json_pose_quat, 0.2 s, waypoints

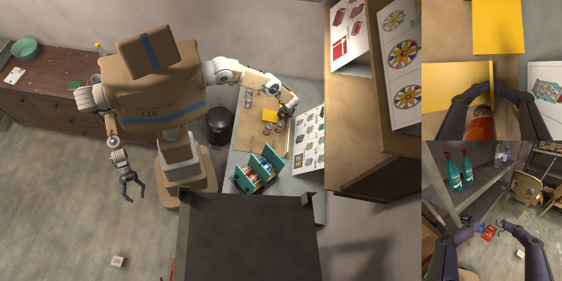R 333 -250 990, 85 11 -52, 17 -98 6, 40, tips 0 -29 146, 0 28 147. L 13 730 866, -16 14 -98, 44 90 5, 1, tips 0 9 146, 0 -9 146. Base. Camera 734 63 2306, -42 10 -90, 25 97 -1
{"right": {"position": [0.333, -0.250, 0.990], "rotation": [0.016, -0.867, -0.088, -0.490], "gripper": 0.040, "thumb": [0.000, -0.029, 0.146], "index": [0.000, 0.028, 0.147]}, "left": {"position": [0.013, 0.730, 0.866], "rotation": [0.096, -0.220, -0.969, -0.050], "gripper": 0.001, "thumb": [0.000, 0.009, 0.146], "index": [0.000, -0.009, 0.146]}, "base": [0.000, 0.000, 0.000]}

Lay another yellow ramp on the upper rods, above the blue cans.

{"right": {"rotation": [0.016, -0.867, -0.087, -0.490], "thumb": [0.000, -0.028, 0.146], "index": [0.000, 0.028, 0.146]}, "left": {"gripper": 0.000, "thumb": [0.000, -0.019, 0.128], "index": [0.000, 0.031, 0.117]}}
